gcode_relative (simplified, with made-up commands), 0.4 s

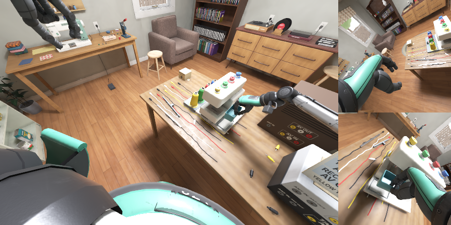R 594 -189 157, 1 1 -100, 52 86 1, 0, tips 14 40 124, 24 52 125, 5 53 125, -10 43 56, -22 42 51. L 318 398 548, 13 0 -99, -99 0 -13, 40, tips 15 -19 125, 24 -74 126, 6 -74 125, -10 -40 66, -21 -40 59. Base. Head 20 48. Camera 93 27 645, 59 23 -77, 34 -94 -2

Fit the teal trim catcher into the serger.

T1 G91 G1 X-1.8 Y0.8 Z-11.6 A1.5 B-1.0 C-1.5 S0.0
T2 G91 G1 X0.0 Y0.0 Z0.0 A0.0 B0.0 C0.0 S39.9
